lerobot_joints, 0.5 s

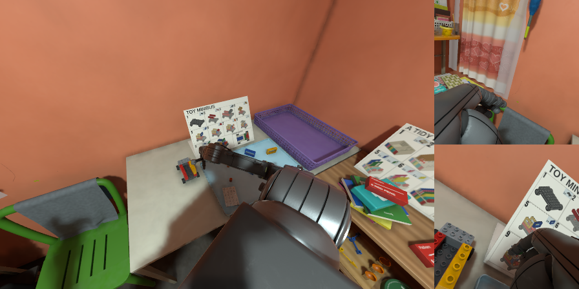R joints -6 48 -6 117 12 -69 63, 472 -379 865, 18 2 -98, 83 -55 14, 56, tips 13 -8 104, 13 87 105, 5 36 62, -9 34 53, -18 32 49. L joints -23 67 56 128 89 -65 68, 427 344 1199, 35 -72 -59, -90 -43 -1, 81, tips 13 10 103, 18 -89 104, 3 -89 105, -11 -90 102, -24 -88 86. Torso joints 753. Base. Head -50 44. Camera 105 -63 1428, 47 -55 -69, -76 -65 0
{"right_j1.pos": -6.1, "right_j2.pos": 48.1, "right_j3.pos": -5.7, "right_j4.pos": 116.5, "right_j5.pos": 11.7, "right_j6.pos": -68.5, "right_j7.pos": 63.2, "right_grip.pos": 70, "right_thumb_x.pos": 13.0, "right_thumb_y.pos": -7.6, "right_thumb_z.pos": 104.2, "right_index_x.pos": 12.9, "right_index_y.pos": 86.6, "right_index_z.pos": 104.7, "right_middle_x.pos": 5.1, "right_middle_y.pos": 36.2, "right_middle_z.pos": 61.7, "right_ring_x.pos": -8.5, "right_ring_y.pos": 34.3, "right_ring_z.pos": 53.2, "right_little_x.pos": -17.8, "right_little_y.pos": 32.4, "right_little_z.pos": 49.1, "left_j1.pos": -22.7, "left_j2.pos": 67.4, "left_j3.pos": 55.7, "left_j4.pos": 128.1, "left_j5.pos": 89.0, "left_j6.pos": -64.9, "left_j7.pos": 67.8, "left_grip.pos": 100, "left_thumb_x.pos": 12.6, "left_thumb_y.pos": 10.3, "left_thumb_z.pos": 103.3, "left_index_x.pos": 17.8, "left_index_y.pos": -89.0, "left_index_z.pos": 104.3, "left_middle_x.pos": 3.3, "left_middle_y.pos": -89.5, "left_middle_z.pos": 105.3, "left_ring_x.pos": -10.6, "left_ring_y.pos": -90.1, "left_ring_z.pos": 102.1, "left_little_x.pos": -23.6, "left_little_y.pos": -87.9, "left_little_z.pos": 85.8, "t1.pos": 752.7, "forward.pos": 0.0, "left.pos": 0.0, "turn_left.pos": 0.0, "pan.pos": -49.7, "tilt.pos": 43.6}

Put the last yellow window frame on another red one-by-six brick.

{"right_j1.pos": -20.4, "right_j2.pos": 42.5, "right_j3.pos": 7.3, "right_j4.pos": 118.3, "right_j5.pos": -8.8, "right_j6.pos": -71.3, "right_j7.pos": 78.8, "right_grip.pos": 70, "right_thumb_x.pos": 13.0, "right_thumb_y.pos": -7.5, "right_thumb_z.pos": 104.2, "right_index_x.pos": 12.9, "right_index_y.pos": 87.2, "right_index_z.pos": 104.3, "right_middle_x.pos": 5.2, "right_middle_y.pos": 36.2, "right_middle_z.pos": 61.8, "right_ring_x.pos": -8.5, "right_ring_y.pos": 34.3, "right_ring_z.pos": 54.5, "right_little_x.pos": -17.9, "right_little_y.pos": 32.6, "right_little_z.pos": 50.1, "left_j1.pos": -22.7, "left_j2.pos": 67.6, "left_j3.pos": 55.5, "left_j4.pos": 128.1, "left_j5.pos": 88.9, "left_j6.pos": -64.8, "left_j7.pos": 67.9, "left_grip.pos": 100, "left_thumb_x.pos": 12.6, "left_thumb_y.pos": 10.3, "left_thumb_z.pos": 103.3, "left_index_x.pos": 17.8, "left_index_y.pos": -89.0, "left_index_z.pos": 104.3, "left_middle_x.pos": 3.3, "left_middle_y.pos": -89.5, "left_middle_z.pos": 105.3, "left_ring_x.pos": -10.6, "left_ring_y.pos": -90.1, "left_ring_z.pos": 102.1, "left_little_x.pos": -23.6, "left_little_y.pos": -87.9, "left_little_z.pos": 85.8, "t1.pos": 752.6, "forward.pos": 0.0, "left.pos": 0.1, "turn_left.pos": 0.0, "pan.pos": -49.7, "tilt.pos": 43.6}
